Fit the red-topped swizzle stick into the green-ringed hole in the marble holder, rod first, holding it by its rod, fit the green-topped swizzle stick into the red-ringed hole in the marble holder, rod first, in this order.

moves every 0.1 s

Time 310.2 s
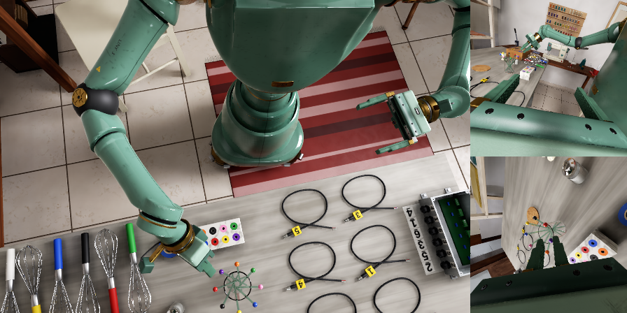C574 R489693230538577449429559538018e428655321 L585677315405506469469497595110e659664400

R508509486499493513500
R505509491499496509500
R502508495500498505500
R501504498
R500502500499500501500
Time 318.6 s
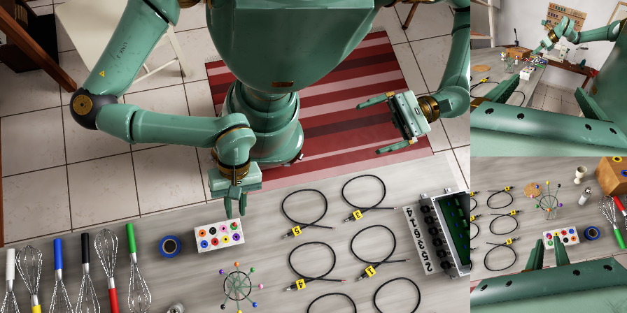C574 R504685264503577437403488480020e432647314 L585677315405506469469497595110e659665400

R501468502498483508500e493474497
R502473497499483508500
R502481489499484508500
R502489480498484508497
R503497472498483508497
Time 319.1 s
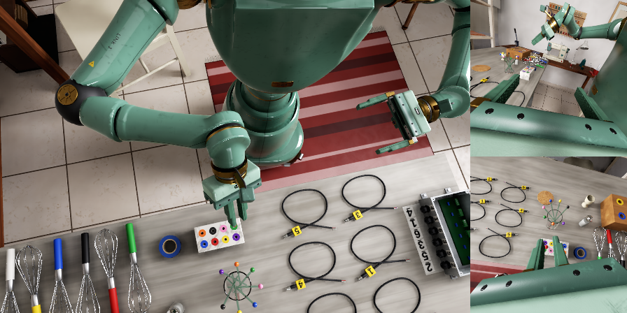C574 R505672259512577437417472451017e429638313 L585677315405506469469497595110e659665400

R503500467498483508500
R503501466497483508500
R503502468497483508500
R503505470498483509500
R502512476498483508500
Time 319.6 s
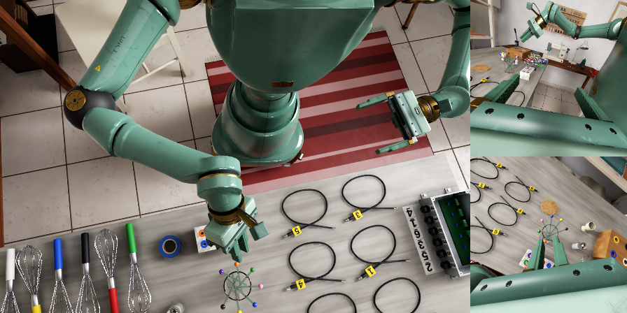C574 R507673240521578440447458427017e433638310 L585677315405506469469497595110e659665400

R503522485497483508500
R502529491497484508500
R503534495498484508500
R503535497498483508500
R503535497498484508500
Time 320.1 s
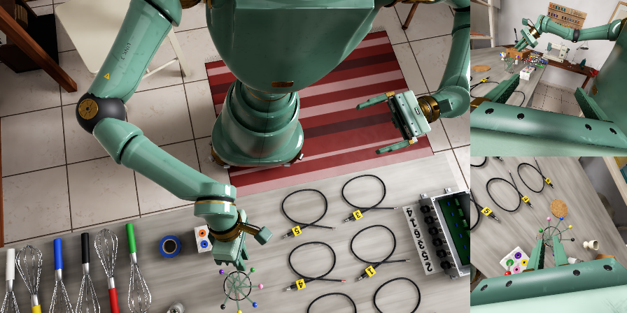C574 R509689236527579445480449416017e436644310 L585677315405506469469497595110e659665400

R502529498498487507500
R501520499498491505500
R501512500499495503500
R500505500500498501500
hold
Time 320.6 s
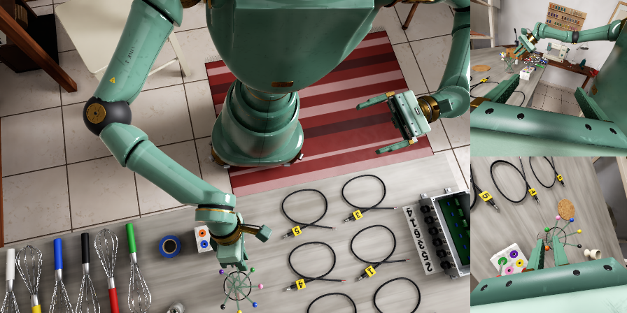C574 R510697235528580447494447415017e438648310 L585677315405506469469497595110e659665400

hold
hold
R502507497
R504513492
R505519488501500500500
R506522487
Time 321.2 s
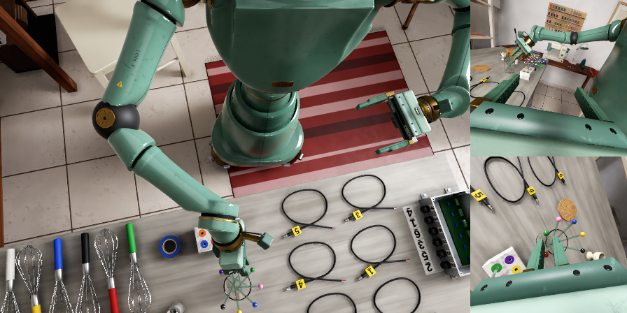C574 R511703231529581448493448415017e442650309 L585677315405506469469497595110e659665400

R506521488
R504518490
R502513493
R500508496
hold
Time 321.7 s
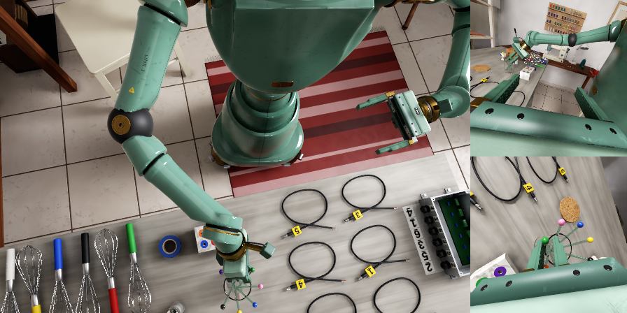C574 R513710227529581448493448415017e449653308 L585677315405506469469497595110e659665400

hold
R500501500500500500483
hold
hold
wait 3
R501498501501500499500
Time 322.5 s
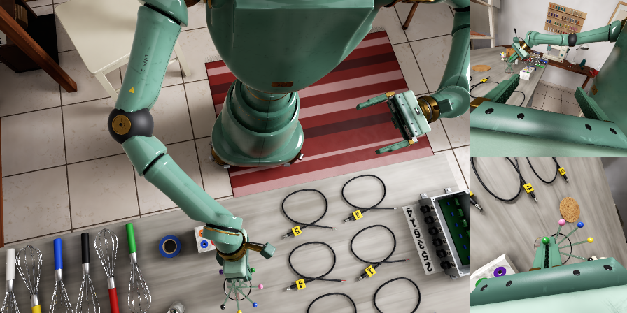C574 R513710227529581448493448415003e449653308 L585677315405506469469497595110e659665400

R503493502502500498500
R505486504503500498500
R507479507504500498500
R508473511503500498500e493481496
R507469514503501498500
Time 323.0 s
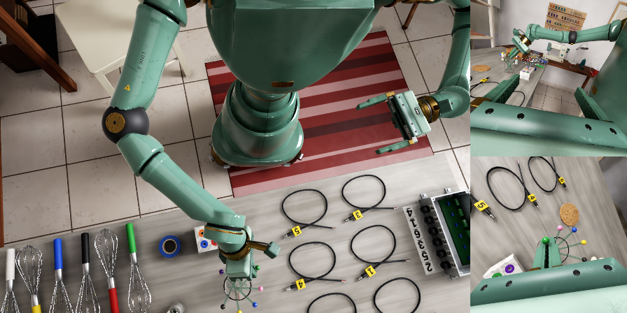C574 R516702229531582452492452413003e447648306 L585677315405506469469497595110e659665400

R503463511504504496500
R500459507505508494500
R496456504506512493500
R493457503506514492500
R486468507506515491500
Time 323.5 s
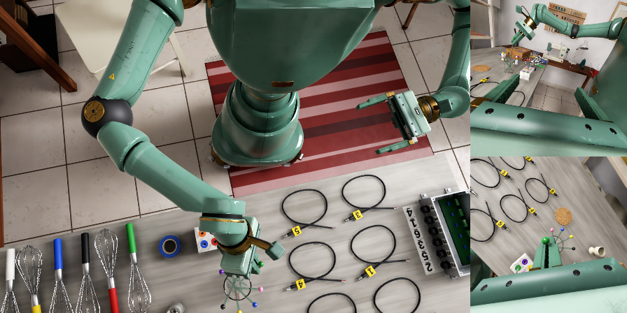C574 R515677234533583454471462412003e441638306 L585677315405506469469497595110e659665400

R479481513507515491500
R474491518507516490500
R472498520507516490500
R473507518507515491500
R475516515507515491500
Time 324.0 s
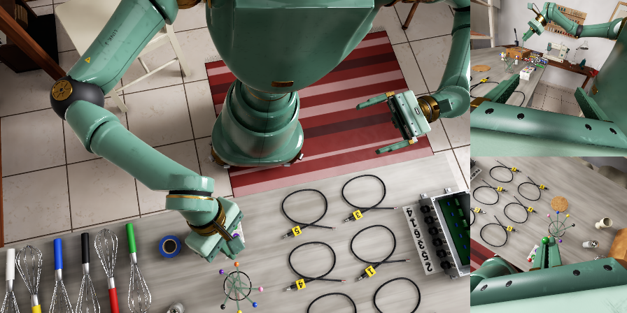C574 R502673243534582454441481422003e427635314 L585677315405506469469497595110e659665400

R477525511507516491500
R480531508506515491500
R484531506505512492500
R487528505504510494500
R493520503502506497500
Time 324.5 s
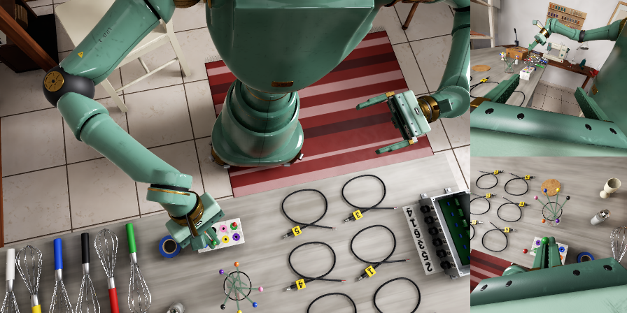C574 R492687247535582454421499439003e420642323 L585677315405506469469497595110e659665400

R497512501
R500506500
R500503500
hold
hold
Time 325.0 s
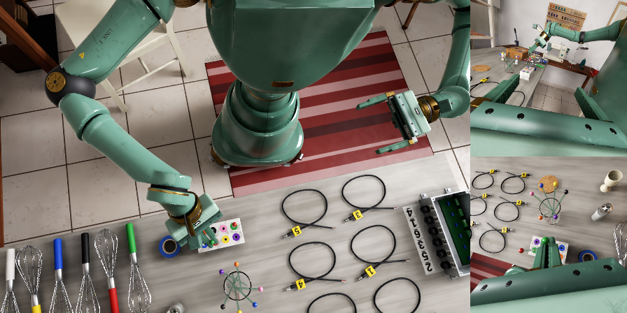C574 R491691247534582454420500440003e420643323 L585677315405506469469497595110e659665400

R500503501
R500506501
R500508501
R500511501
R500514501
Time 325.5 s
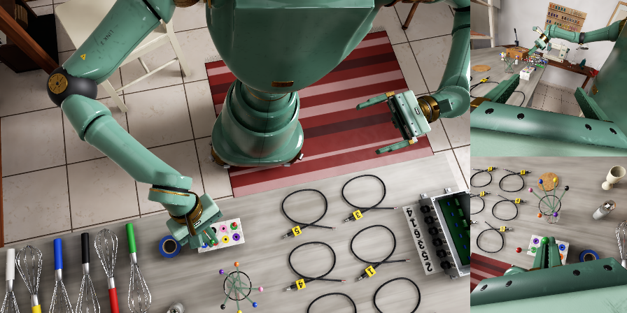C574 R491695248534582454420500440003e420645324 L585677315405506469469497595110e659665400

R500516500
R500518500
R500519500
R500516500e501501499
R499513501
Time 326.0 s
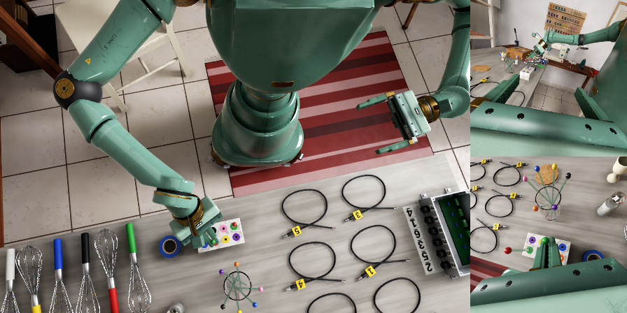C574 R491703248534582454420500440003e421648324 L585677315405506469469497595110e659665400

R500508501
R500506500
hold
hold
R500501500500500500517
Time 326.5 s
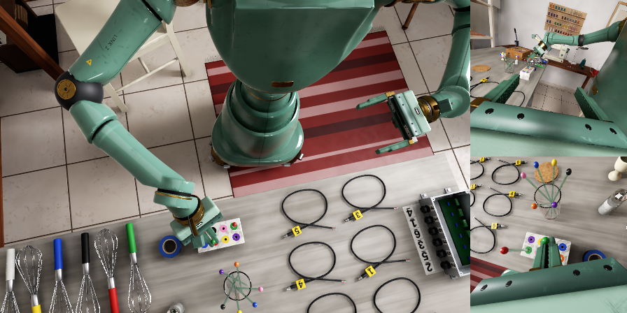C574 R491705248534582454420500440003e422649324 L585677315405506469469497595110e659665400

hold
hold
hold
hold
R499498502
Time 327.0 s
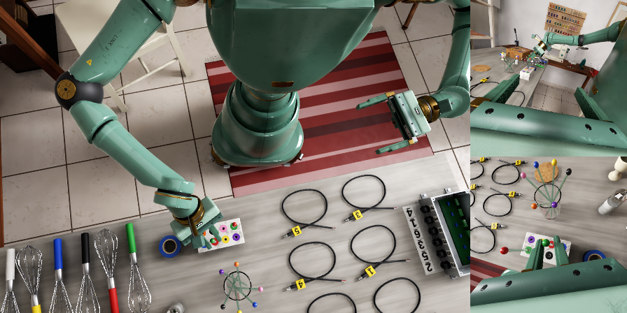C574 R491705248534582454420500440020e422649324 L585677315405506469469497595110e659665400

R497494504500500500507
R495487507
R493479510500500500513
R492471511
R493466510501500500514
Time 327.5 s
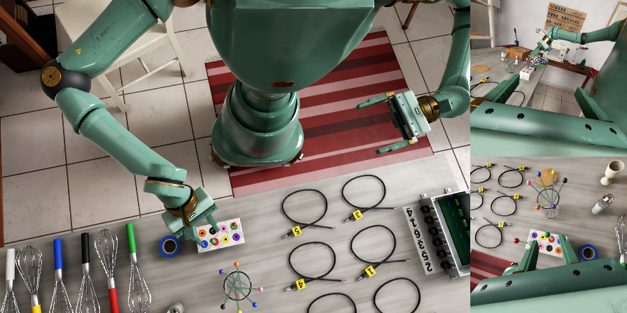C574 R488695252534582454420500440040e417644327 L585677315405506469469497595110e659665400

R493464510
R494465509500500500506
R496474507
R497484504
R499493502
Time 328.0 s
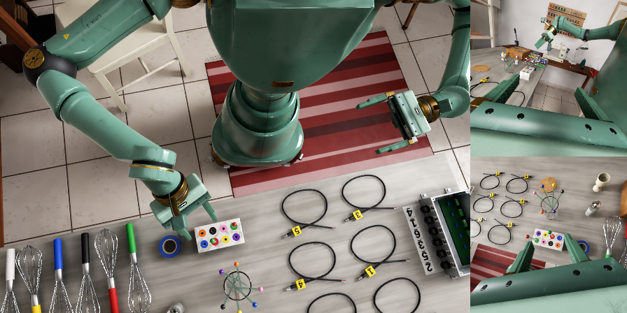C574 R485678256534582454420500440060e413637330 L585677315405506469469497595110e659665400

hold
R500501500
hold
hold
hold
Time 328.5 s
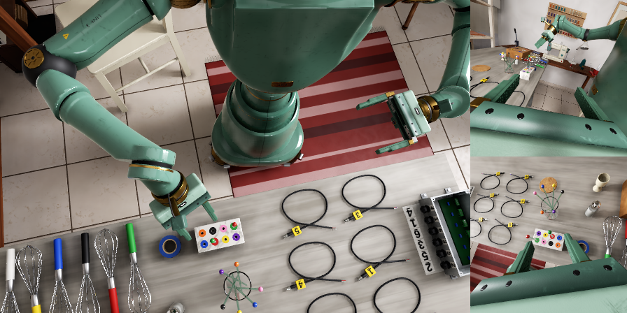C574 R485678256534582454420500440060e412636330 L585677315405506469469497595110e659665400

hold
hold
hold
hold
hold
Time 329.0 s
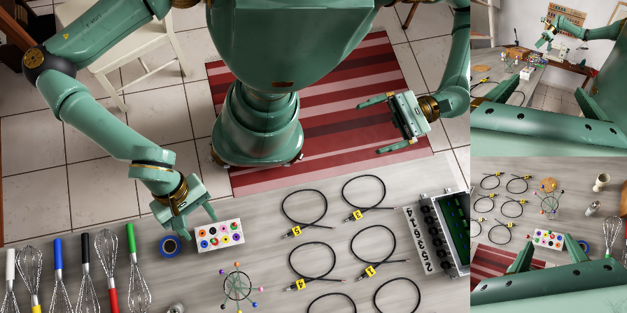C574 R485678256534582454420500440060e412636330 L585677315405506469469497595110e659665400

done
